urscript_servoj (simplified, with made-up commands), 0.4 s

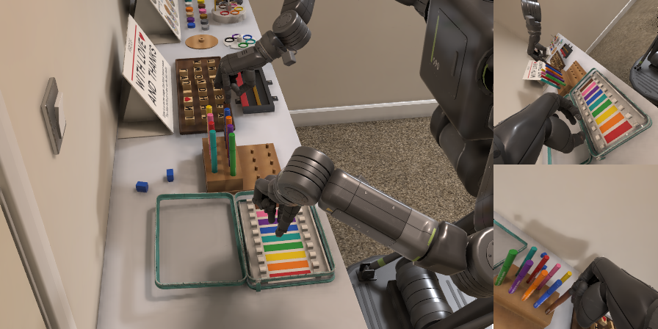R joints 109 42 -119 117 -147 60 -84, 534 -145 171, 28 2 -96, 96 5 28, 0, tips 21 43 80, 18 45 124, 6 44 75, -10 40 67, -22 39 60. L joints 44 52 -29 99 91 -83 -61, 460 264 134, 18 1 -98, -4 100 0, 20, tips 15 -29 125, 24 -64 125, 6 -64 125, -10 -41 66, -21 -39 60. Torso joints 279. Base. Camera 574 1014 851, -6 -79 -61, -100 8 -1
right: servoj([1.8983, 0.7397, -2.0829, 2.0398, -2.5605, 1.0430, -1.4613])
right: rq_move(255)
right: set_thumb([0.021, 0.043, 0.080])
right: set_index([0.018, 0.045, 0.124])
right: set_middle([0.006, 0.044, 0.075])
right: set_ring([-0.010, 0.040, 0.067])
right: set_little([-0.022, 0.039, 0.060])
left: servoj([0.7637, 0.9149, -0.5103, 1.7263, 1.5936, -1.4566, -1.0658])
left: rq_move(203)
left: set_thumb([0.015, -0.029, 0.125])
left: set_index([0.024, -0.064, 0.125])
left: set_middle([0.006, -0.064, 0.125])
left: set_ring([-0.010, -0.041, 0.066])
left: set_little([-0.021, -0.039, 0.060])
set_torso([0.279])
set_base([0.000, 0.000, 0.0000])

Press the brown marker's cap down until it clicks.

right: servoj([1.8757, 0.7344, -2.0967, 2.0285, -2.5682, 1.0363, -1.4583])
right: set_thumb([0.021, 0.045, 0.080])
right: set_index([0.017, 0.049, 0.125])
right: set_middle([0.006, 0.044, 0.074])
left: servoj([0.7691, 0.9133, -0.5108, 1.7244, 1.5935, -1.4598, -1.0639])
left: rq_move(204)
left: set_middle([0.006, -0.063, 0.125])
left: set_ring([-0.010, -0.040, 0.066])
left: set_little([-0.021, -0.039, 0.059])
set_torso([0.278])
